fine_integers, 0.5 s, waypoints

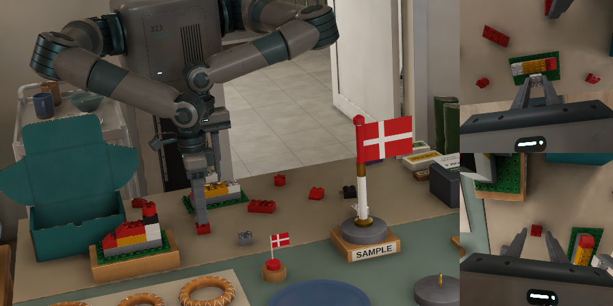R 670 -157 48, 0 0 -100, -98 22 0, 50. L 503 -69 72, 0 0 -100, -12 -99 0, 30. Base. Camera 2251 -619 832, -88 31 -36, 37 92 -10
67040,-15655,4808,19594,-24550,69,5043,50283,-6900,7165,31345,-1965,75,3043,0,0,0

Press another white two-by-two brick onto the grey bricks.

67043,-15472,4776,19587,-24539,89,5043,50257,-6698,7172,31346,-1964,78,0,-1,-2,2
